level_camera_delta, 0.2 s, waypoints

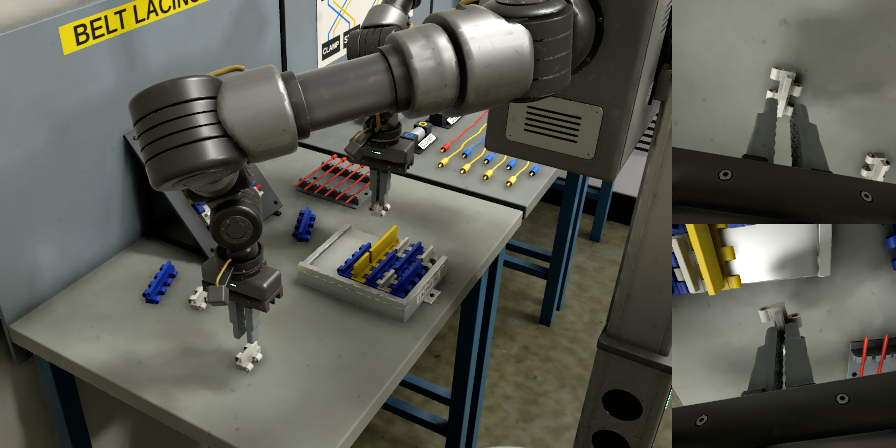R 82 725 1221, 0 100 0, -91 0 42, 5. L -137 757 877, 0 100 0, -89 0 47, 14. Base. Camera 815, 0 54 84, 100 0 0

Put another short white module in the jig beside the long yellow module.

R490500450500503500495 L501500500500501501500 B500500500
